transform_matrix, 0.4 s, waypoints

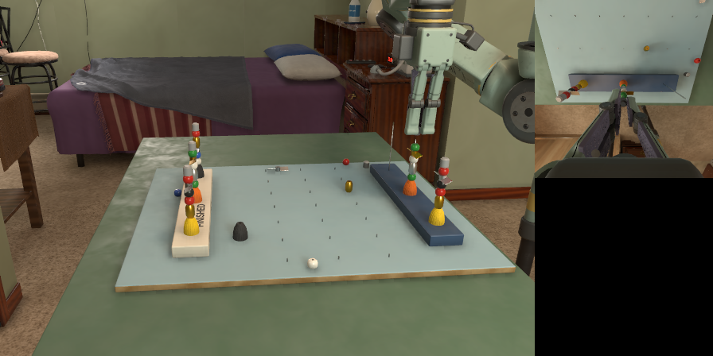R 474 45 152, 0 0 -100, 1 -100 0, 9. Base. Camera 774 783 355, -7 -93 -37, -100 8 0
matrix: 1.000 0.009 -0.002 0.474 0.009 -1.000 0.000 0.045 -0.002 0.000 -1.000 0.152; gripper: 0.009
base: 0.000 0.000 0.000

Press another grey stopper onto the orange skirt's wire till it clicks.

matrix: 1.000 0.009 -0.001 0.473 0.009 -1.000 0.002 0.045 -0.001 -0.002 -1.000 0.144; gripper: 0.000
